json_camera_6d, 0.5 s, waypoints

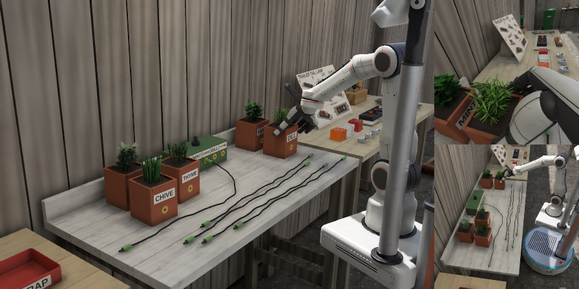R 297 -69 2058, -52 59 62, 61 -26 75, 136, tips 21 -13 176, 30 146 178, 6 146 178, -18 147 173, -40 145 147. Base. Camera 1573, 0 -95 -33
{"arm": {"position": [0.297, -0.069, 2.058], "rotation": [-0.602, -0.766, 0.226, 0.608, -0.256, 0.752], "gripper": 0.136, "thumb": [0.021, -0.013, 0.176], "index": [0.030, 0.146, 0.178], "middle": [0.006, 0.146, 0.178], "ring": [-0.018, 0.147, 0.173], "little": [-0.040, 0.145, 0.147]}, "base": [0.000, 0.000, 0.000]}

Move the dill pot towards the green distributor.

{"arm": {"position": [0.279, -0.068, 2.074], "rotation": [-0.598, -0.770, 0.220, 0.608, -0.258, 0.751], "gripper": 0.136, "thumb": [0.022, -0.013, 0.176], "index": [0.030, 0.146, 0.178], "middle": [0.006, 0.147, 0.178], "ring": [-0.018, 0.147, 0.173], "little": [-0.040, 0.145, 0.148]}, "base": [0.000, -0.001, 0.000]}
